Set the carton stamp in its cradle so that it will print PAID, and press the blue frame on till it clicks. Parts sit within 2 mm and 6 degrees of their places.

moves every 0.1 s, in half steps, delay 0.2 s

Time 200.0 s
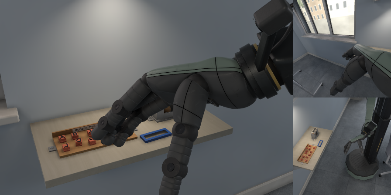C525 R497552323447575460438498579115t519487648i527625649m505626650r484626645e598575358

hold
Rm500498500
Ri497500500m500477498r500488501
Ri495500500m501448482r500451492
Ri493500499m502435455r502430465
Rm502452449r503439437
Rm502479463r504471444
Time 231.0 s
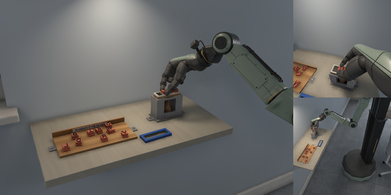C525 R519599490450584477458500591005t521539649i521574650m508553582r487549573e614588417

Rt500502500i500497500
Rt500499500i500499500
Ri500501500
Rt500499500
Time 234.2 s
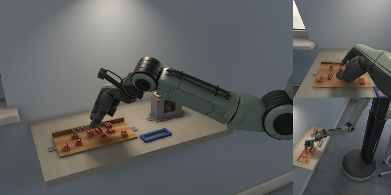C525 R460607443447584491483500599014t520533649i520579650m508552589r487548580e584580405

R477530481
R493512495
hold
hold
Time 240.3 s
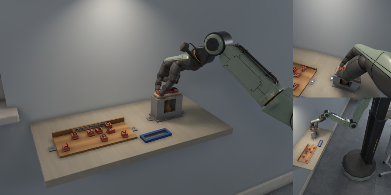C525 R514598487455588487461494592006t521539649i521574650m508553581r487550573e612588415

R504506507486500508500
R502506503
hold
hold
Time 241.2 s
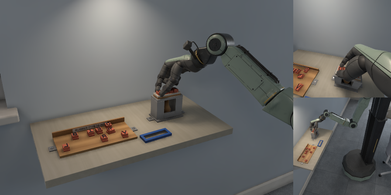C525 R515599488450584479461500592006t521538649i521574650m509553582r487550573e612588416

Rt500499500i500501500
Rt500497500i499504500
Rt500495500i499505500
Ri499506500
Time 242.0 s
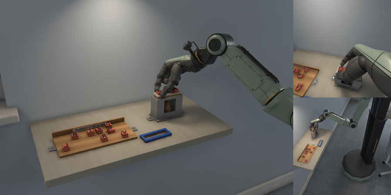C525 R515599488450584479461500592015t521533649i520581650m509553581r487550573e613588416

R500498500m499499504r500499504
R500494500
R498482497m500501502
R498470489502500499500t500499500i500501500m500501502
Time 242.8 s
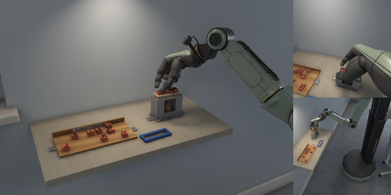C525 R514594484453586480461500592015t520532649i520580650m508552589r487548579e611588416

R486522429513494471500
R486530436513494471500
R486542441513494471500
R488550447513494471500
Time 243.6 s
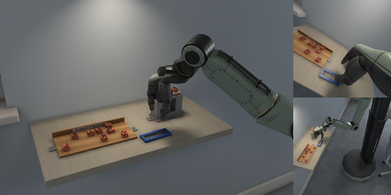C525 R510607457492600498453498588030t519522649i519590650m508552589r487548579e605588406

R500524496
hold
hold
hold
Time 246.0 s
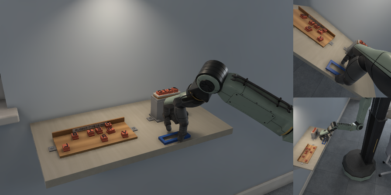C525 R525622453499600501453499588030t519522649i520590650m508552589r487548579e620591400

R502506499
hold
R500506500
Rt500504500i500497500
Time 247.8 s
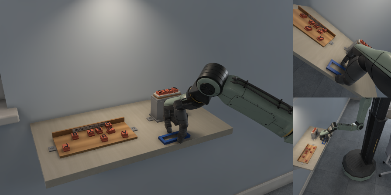C525 R525623453498600502453497588027t519522649i520583651m508552589r487548579e621591400

Ri501490499
Rt500503500i501494499
Rt500508499i501492498m500500499r500500499
Rt501508499m500500496r500500496
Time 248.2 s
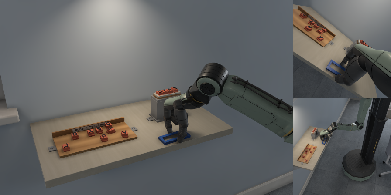C525 R525622453498600502453497588025t519522649i520579651m508552589r487548579e621591400

Rt501508499i502491498
Rm500500496r500500496
Rm500500496r500500497
Ri501491498m500500496r500501497
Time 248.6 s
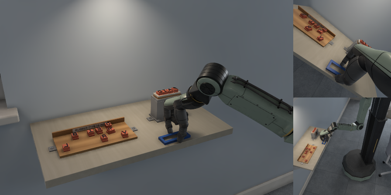C525 R525622453498600502453498588023t519523649i520579651m508552586r487548576e621591400

R501504497
R500488500499500498500
R499464503500500500500m500500498r499501498
R498440508
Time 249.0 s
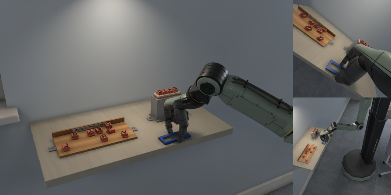C525 R525622453499600502453498588023t519523649i521578651m508553581r487549573e621591400

R498428517500502500500
R496422533
R492422546500502500500
R491430563
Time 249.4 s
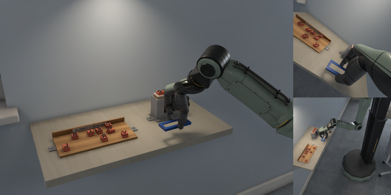C525 R524609456498600502454497589023t519523649i521578651m508553580r486550571e617591402

R492444577499502498500
R492460586499504498500
R490474589
R489486585502502499500
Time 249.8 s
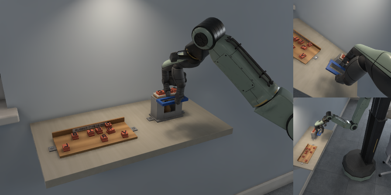C525 R523595471499600501455498589023t519523649i521578651m508553580r486550571e605588410

R491498575503502501500
R493508555
R496516537
R498512517
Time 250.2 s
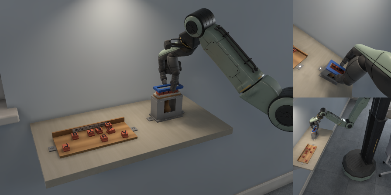C525 R521592489499600501456498590023t519523649i521578651m508553580r486550571e597583420

R499504503
hold
hold
R500500500
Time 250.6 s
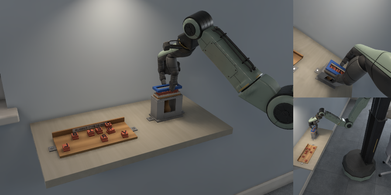C525 R520594492499600502456498590023t519523649i521578651m508553580r486550571e597583422

R498502501497500499500
R499508505486502492500
R499514510476502486500
R498514508481500488500
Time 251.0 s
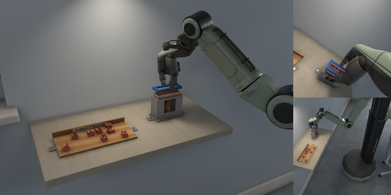C525 R520595492500600500457500590023t519523649i521578651m508553580r486550571e597583422

R498512504
R501506497
R503502494504500502500
R505502493515500510500
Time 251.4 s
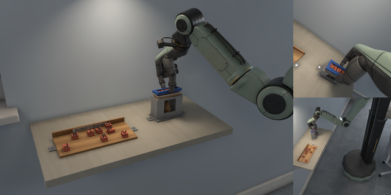C525 R520598493507599489457513590023t519523649i521578651m508553580r486550571e592579427

R505502493525500515500
R505502493521500513500
R503502494515500510500
R499502498
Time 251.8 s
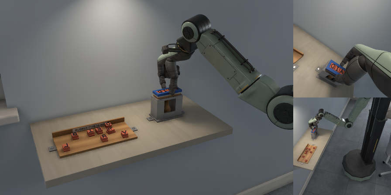C525 R520598492499600501457498590023t519523649i521578651m508553580r486550571e597583422

R497502502500500500500
R497504502495500496500
R498504501493500492500
hold
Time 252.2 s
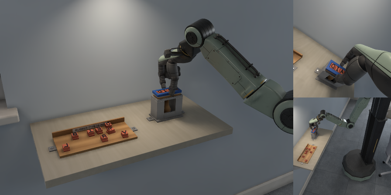C525 R520598492497600505457494590023t519523649i521578651m508553580r486550571e600585419

R500498500497500499500
hold
R500500500
hold
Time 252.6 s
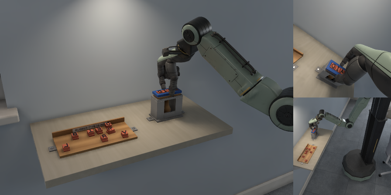C525 R520599492499600502457498590023t519523649i521578651m508553580r486550571e598583421

hold
R500502500
R500504500t501506500i500494499
R500502500t500502500i500498500
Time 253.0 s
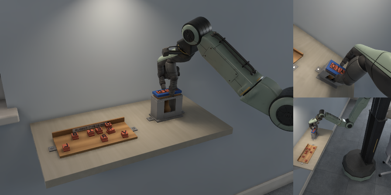C525 R520599492499600502457498590023t519523649i521578651m508553580r486550571e598583421

Rt500499500i500501500
hold
Rt500499500i500501500
Rt500499500i500501500
Rt500497500i499503500
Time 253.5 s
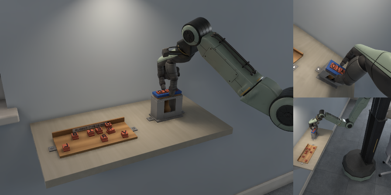C525 R520599492499600502457498590025t519521649i520579651m508553580r486550571e598583421

Rt500496499i499506499m500500503r500499503
Rt500498500i499508499m500498504r500499506
Rt500501500m500498505r500499506
Rt501503500i500503500m500499504r501499505
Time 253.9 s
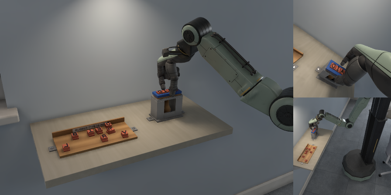C525 R520599492499600502457498590030t519518649i520583651m508552581r486549572e598583421

R500498500t500504500m500502505r501499503
R500496500i500499500m500502504r500500502
R501492497500498500500t500503500m500501502
R503490494i500497500m500500502r500500501
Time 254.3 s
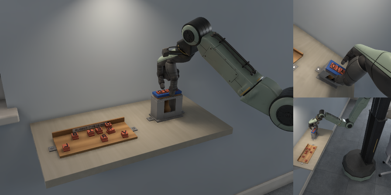C525 R520599492499600502457498590030t519521649i520588650m508552587r487548578e598583421

R502492496498498501500t500505500i500494500
R502494499t500508500i501491500
R500496500t500510500i501493500
R500500500t500510500i501493500
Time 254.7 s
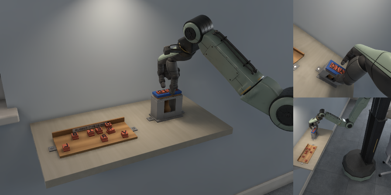C525 R520597491499600501456498590024t519525649i520584650m508552589r487548580e598583421

R500506500t500502499i500495499m500500499r500500499
R500510500t500499500i500498500m499500500r500501500
R500514500t500501500i500499500r500500501
R500516500i500498500r500500501
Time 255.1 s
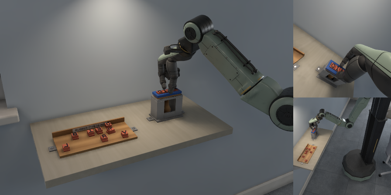C525 R520598491499600501455498590011t520534648i521576650m508552589r487548579e598583421

R500522500499500498500t501504499i501495499m500500497r500500497
R500528500t501504499m501500496
R500534500r500500496
R499538498m500500496r500500497
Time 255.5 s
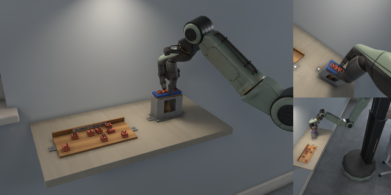C525 R520598491498600501456498590010t519534648i521575650m508552588r487549578e598583421

Rm500500496r500500497
Rt501505500m500500496r500500497
R500538500
Rm500501498r500501498
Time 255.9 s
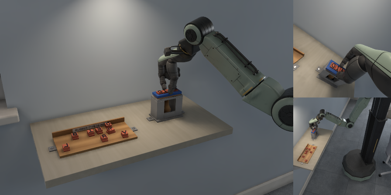C525 R520598491498600502456497590010t519535648i521574650m508552583r487549575e599583421

R500536500t501504500
R500524500t501499500i500502500m500500501r500501501
R500512500t500491500i499511500m500501504r500499505
R500506500t500485501i498518500m499499508r500499507
R499500498t500483501i498519501r500499506
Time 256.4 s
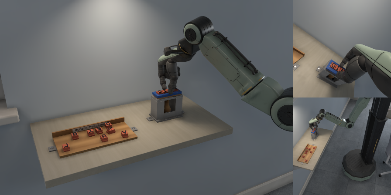C525 R520598491499600501456499590010t519535648i521575650m508553581r487550573e598583421

R501494497t500483501i499511500
R502482499t500494500i500503500m500500502
R506464499499500503500t500499500
R512450497498500508500t500502500
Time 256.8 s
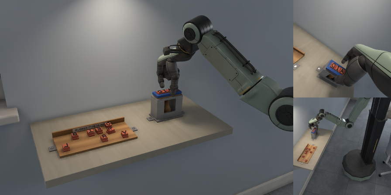C525 R520598491499600501456499590037t519517649i519594650m507552589r487548579e598583421

R522446494492502518500
R533450492484502528500
R536460490482502533500t500501500
R539468491482502533500
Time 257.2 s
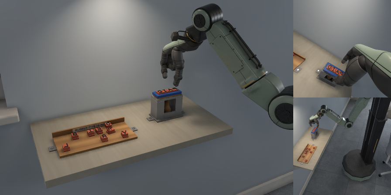C525 R523587490489599497456498590035t519518649i520594650m508552589r487548580e599583423

R541472490482502533500
R543476486483502531500
R545478485486502527500
R541480487488502523500
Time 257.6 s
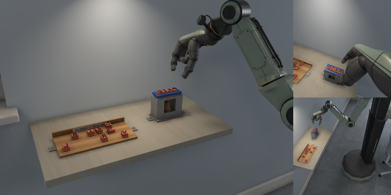C525 R530580488467593486458499591035t519519649i520594650m508552589r487548580e608586422

R524490490492502514500
R507498496
hold
hold
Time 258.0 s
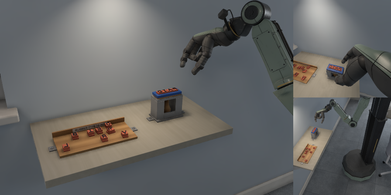C525 R538575484451585479460499592035t519519649i520594650m508552589r487548580e616588418

hold
hold
hold
hold
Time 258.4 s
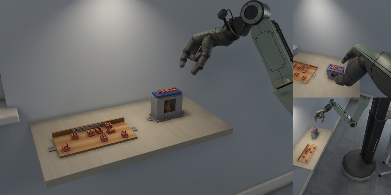C525 R538575485452585479460500591035t519519649i520594650m508552589r487548580e616588419

hold
hold
hold
hold
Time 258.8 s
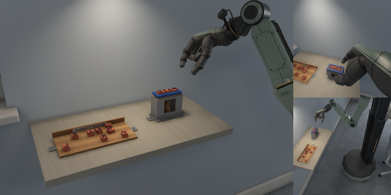C525 R538576485452585479460500591035t519519649i520594650m508552589r487548580e616588419

hold
hold
hold
hold
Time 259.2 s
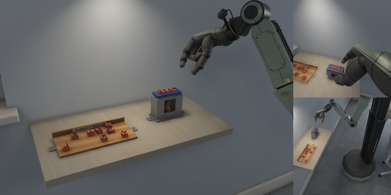C525 R538575485452585479460500591035t519519649i520594650m508552589r487548580e616588419

done
